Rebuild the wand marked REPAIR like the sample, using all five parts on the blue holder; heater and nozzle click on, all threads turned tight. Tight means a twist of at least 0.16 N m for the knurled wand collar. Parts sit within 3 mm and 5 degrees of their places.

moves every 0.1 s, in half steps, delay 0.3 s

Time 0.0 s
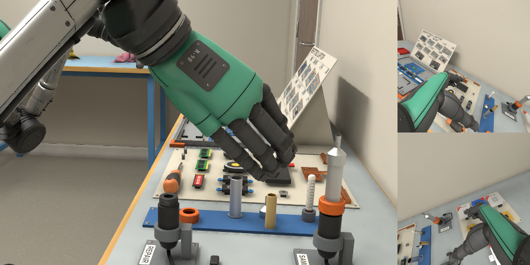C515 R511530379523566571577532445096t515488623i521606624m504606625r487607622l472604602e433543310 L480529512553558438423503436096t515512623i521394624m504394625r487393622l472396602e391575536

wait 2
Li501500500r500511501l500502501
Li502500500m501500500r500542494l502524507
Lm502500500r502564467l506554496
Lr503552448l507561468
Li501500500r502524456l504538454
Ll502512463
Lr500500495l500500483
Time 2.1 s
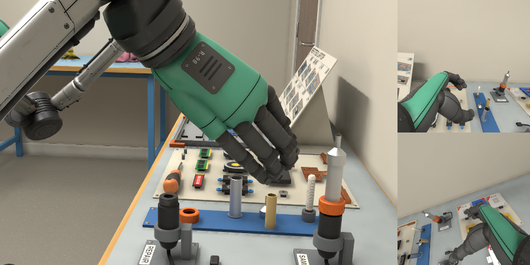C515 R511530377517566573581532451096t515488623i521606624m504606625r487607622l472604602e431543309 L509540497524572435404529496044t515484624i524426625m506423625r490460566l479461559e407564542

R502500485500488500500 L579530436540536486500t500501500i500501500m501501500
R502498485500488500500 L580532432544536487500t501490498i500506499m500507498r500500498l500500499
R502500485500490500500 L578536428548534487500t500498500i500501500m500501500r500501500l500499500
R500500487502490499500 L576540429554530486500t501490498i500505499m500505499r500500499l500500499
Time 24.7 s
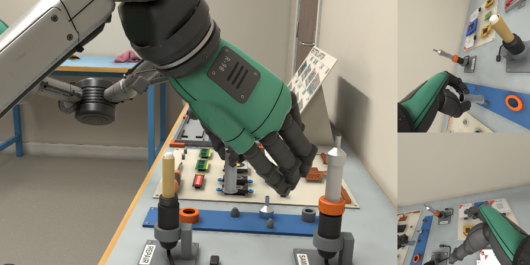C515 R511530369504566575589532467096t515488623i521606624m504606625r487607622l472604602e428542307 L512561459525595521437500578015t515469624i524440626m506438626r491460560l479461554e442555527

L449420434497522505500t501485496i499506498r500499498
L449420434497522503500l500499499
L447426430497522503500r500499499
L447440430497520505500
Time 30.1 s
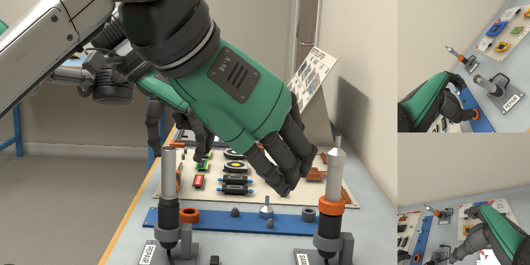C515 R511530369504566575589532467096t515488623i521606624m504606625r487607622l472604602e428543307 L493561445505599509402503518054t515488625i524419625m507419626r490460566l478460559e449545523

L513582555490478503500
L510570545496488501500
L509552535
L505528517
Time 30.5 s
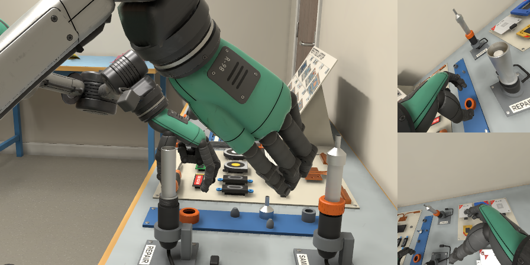C515 R511530369504566575589532467096t515488623i521606624m504606625r487607622l472604602e428543307 L496580457501600501400501495054t515488625i524419625m507419626r490460566l478460559e438552532

L502508506500500500500
hold
hold
hold
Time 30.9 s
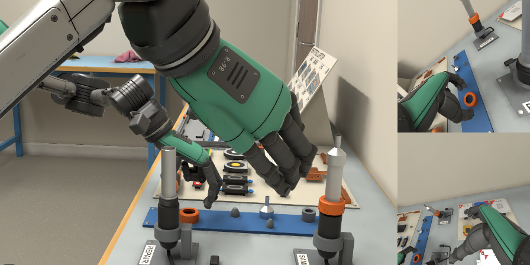C515 R511530369504566575589532467096t515488623i521606624m504606625r487607622l472604602e428543307 L497587462500600501400500492054t515488625i524419625m507419626r490460566l478460559e434554535

L500512500t500497500i500503500m500503500
L502524499t500495500i500505500m500506500
L502528499i500505500
L500524500t500495500i500505500m500506500
L498514501t500495500i500505500m500506500
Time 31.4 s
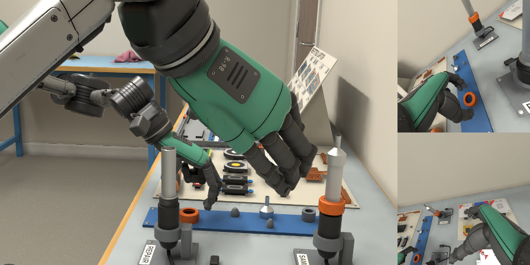C515 R511530369504566575589532467096t515488623i521606624m504606625r487607622l472604602e428543307 L497590462500600501400500492049t515486625i524421625m507421626r490460566l478460559e433554535

Li500505500m500506500
Lt500495500i500505500m500506500
Lt500495500i500505500m500506500
Lt500500499i500505500m500501500
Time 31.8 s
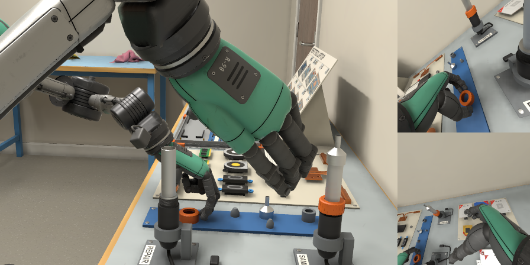C515 R511530369504566575589532467096t515488623i521606624m504606625r487607622l472604602e428543307 L497593462500600501400500492037t515480625i524427625m507429626r490460566l478460559e432555535

L500500500t500498499i500501500m500502499
Lt500491498i500502499m499504498r500500499
Lt501485498i499504499m499507498r500500497l501500498
L500496500
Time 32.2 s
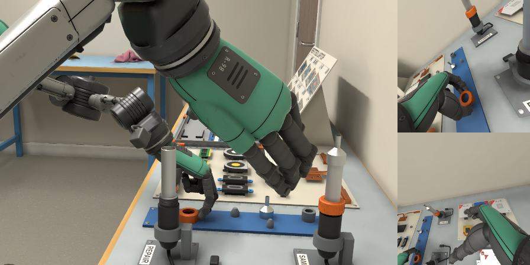C515 R511530369504566575589532467096t515488623i521606624m504606625r487607622l472604602e428543307 L497593462500600501400501492034t515480624i524431626m507431626r490460566l478460559e432555535

L499474498498498501500i499505499m500507498r500500497l501500497
L498450494498492501500i499506498r500500497
L497426484500474500500l501500498
L496416474502456499500r500500497l500500498
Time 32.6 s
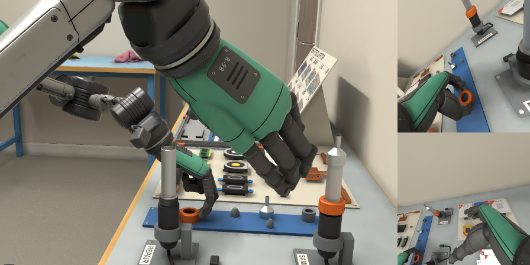C515 R511530369504566575589532467096t515488623i521606624m504606625r487607622l472604602e428543307 L497591462500600500400500492031t515477625i523431626m506432626r490460563l479460557e433555535

L496426472502452499500t501486497m500508497l500500498
L494446473501458502500t501485496i500507499r500499497l500500498e560476444
L492458475501462502500t501483496m500509497l500499498e557420468
L495458478500460500500r500499498l500499498e556372477
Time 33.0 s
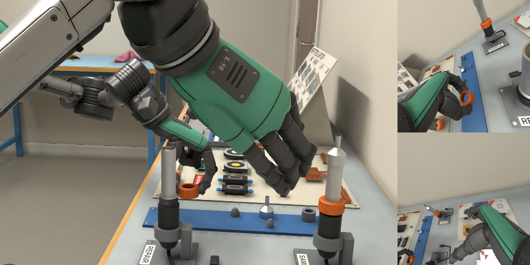C515 R511530369504566575589532467096t515488623i521606624m504606625r487607622l472604602e428543307 L496576457501600500406501467031t515478625i523431625m506432626r490460560l479460554e444555525

L495452478502454499500r500499498l500499498e549346468
L494446473501450502500e537344451
L495436470501444502500e524346434
L491426465500436500500r499498499l500499499e510350417
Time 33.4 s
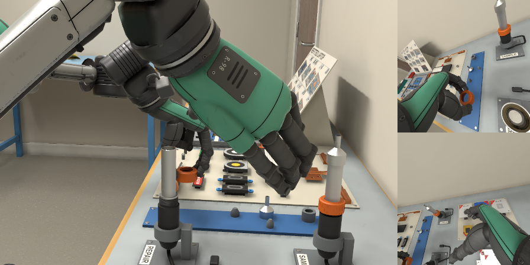C515 R511530370504566575589532467096t515488623i521606624m504606625r487607622l472604602e428543307 L495567452500600500419500441031t515477624i524431625m507432626r490459557l478459552e455532519

L490418461502428499500e495360403
L491414457500424500500e479370396
L489424451499426498500e469390392
L484452440499430498500e472426389
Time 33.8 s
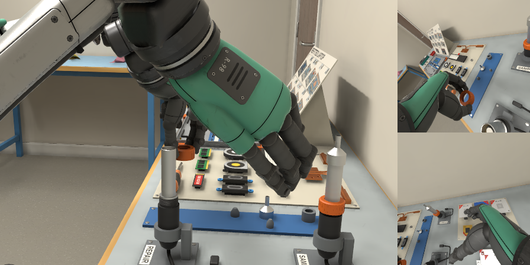C515 R511530369504566575589532467096t515488623i521606624m504606625r487607622l472604602e428543307 L493552444500600500454500411031t515477624i524431625m507432626r490457556l478458551e458501502

L483482436500442500500e479458398
L487514445499466502500e486482421
L491528465498486501500e492494452
L495522485e498500480
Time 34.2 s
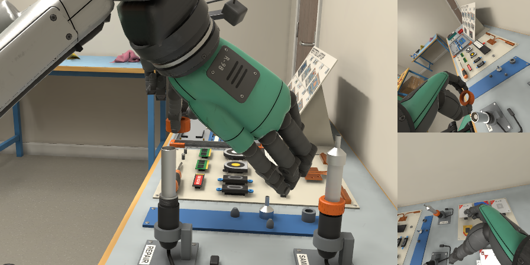C515 R511530369504566575589532467096t515488623i521606624m504606625r487607622l472604602e428542307 L490541432501600500502500400031t515477624i524431625m507432626r490457556l478458551e452484480

hold
hold
hold
L494498495i498508498
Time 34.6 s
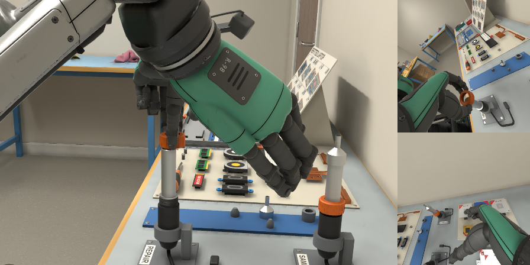C515 R511530369504566575589532467096t515488623i521606624m504606625r487607622l472604602e428543307 L490545427501600500508500400031t515477624i524431625m507432626r490457556l478458551e451483473

L489498493499502502500e491490492
L492502494
L495508497
L498516501
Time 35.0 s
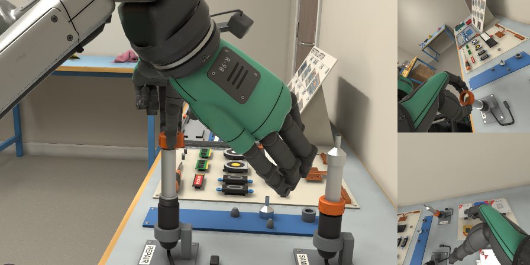C515 R511530369504566575589532467096t515488623i521606624m504606625r487607622l472604602e428543307 L489545426500600499507499400031t515477624i524431625m507432626r490457556l478458551e451483473

L500520500
L500520500
L498518501
L498512501
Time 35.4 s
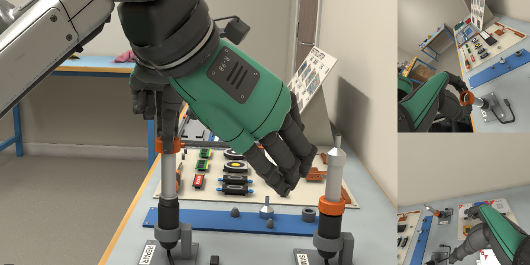C515 R511530369504566575589532467096t515488623i521606624m504606625r487607622l472604602e428543307 L488549426500600499507499400031t515477624i523431625m507432626r490457556l478458551e451483472

hold
hold
hold
L500514500
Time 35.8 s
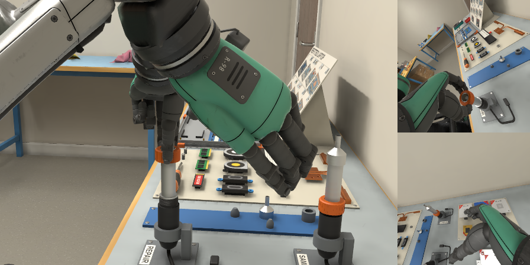C515 R511530369504566575589532467096t515488623i521606624m504606625r487607622l472604602e428543307 L488551426500600499507499400031t515477624i523431625m507432626r490457556l478458551e452484472

L500532500e515520500
L498548501
L500554500e520532504
L498550501
L500540500
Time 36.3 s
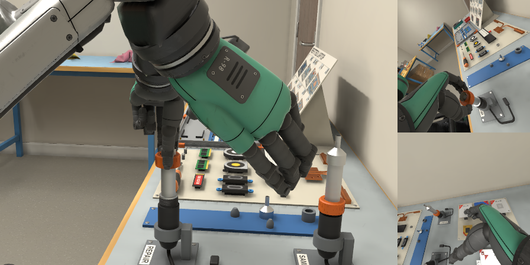C515 R511530369504566575589532467096t515488623i521606624m504606625r487607622l472604602e428543307 L488556426500600499507499400031t515477624i523431625m507432626r490457556l478458551e454487472

L500528500
L498522501
hold
L498504501499500502500
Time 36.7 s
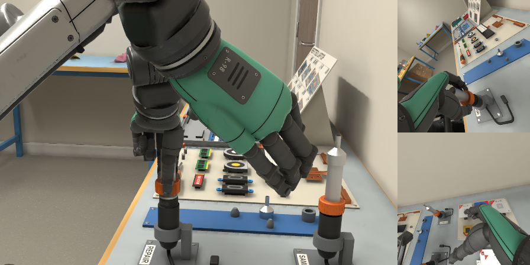C515 R511530369504566575589532467096t515488623i521606624m504606625r487607622l472604602e428543307 L488565426500600499507499400031t515477624i523431625m507432626r490457556l478458551e457492472

hold
hold
L498502501500526500500
L499502502500556500500
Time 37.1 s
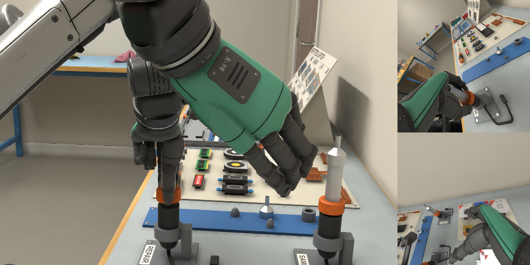C515 R511530369504566575589532467096t515488623i521606624m504606625r487607622l472604602e428543307 L488567426499600499507499400031t516477624i524431625m507432625r490457556l478458551e457493472

L499502502500584500500e488472535
L501504504500604500500t499483496m500508497
L501504504498612501500e483472568
L501504504498614501500
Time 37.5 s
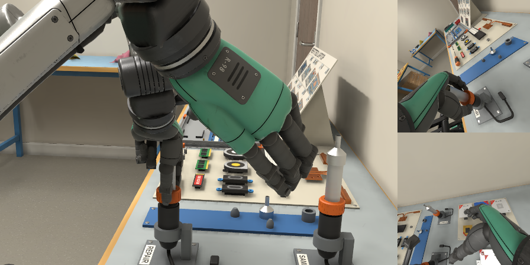C515 R511530369504566575589532467096t515488623i521606624m504606625r487607622l472604602e428543307 L488567426499600499481499402031t516478625i523431625m506433625r490457556l478458551e456490476

L501506504500614500500e481488594
L499506504500614500500t498483496m500506498
L499506504500614500500e476514608
L497506505501614502500
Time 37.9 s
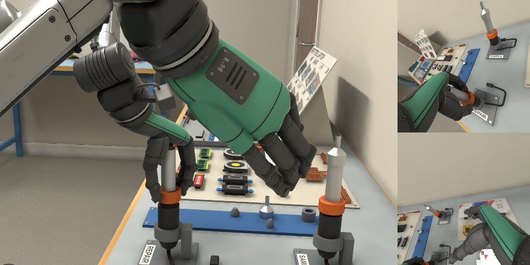C515 R511530369504566575589532467096t515488623i521606624m504606625r487607622l472604602e428543307 L489567426500600499417499445031t516478625i523432625m507433625r490457556l478458551e452486492

L497506505499612502500e474534598
L497506505499606502500
L497506505498596501500
L497506505498586501500
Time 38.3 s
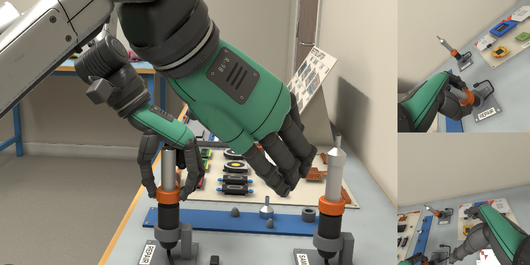C515 R511530369504566575589532467096t515488623i521606624m504606625r487607622l472604602e428543307 L489567426500600500403500522031t516477624i524431625m507432625r490457556l478458551e447490513

L497506505498582501500t498486497i499510498m500509498
L499506502498582501500e516588533
L499504502498584501500e527610519
L499504504499590502500e532614501
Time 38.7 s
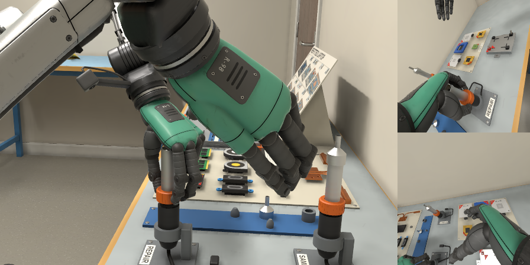C515 R511530369504566575589532467096t515488623i521606624m504606625r487607622l472604602e428543307 L489567427500600500443500582031t515476624i524430625m507431625r490457556l478458551e446499523

L499504502501600502500t502485497m499510497
L497504503501610502500
L496504501499616502500
L498502501499616502500
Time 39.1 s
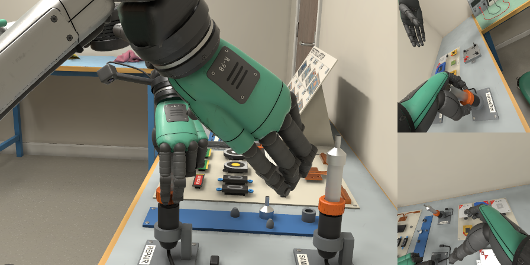C515 R511530369504566575589532467096t515488623i521606624m504606625r487607622l472604602e428543307 L489568427500600500495500600030t513476624i524431625m507431626r490457556l478458551e452519523

L498502501498616501500e542510404
L496502501498616501500e535490397
L498500499500616500500
L498500499500616500500e518480400
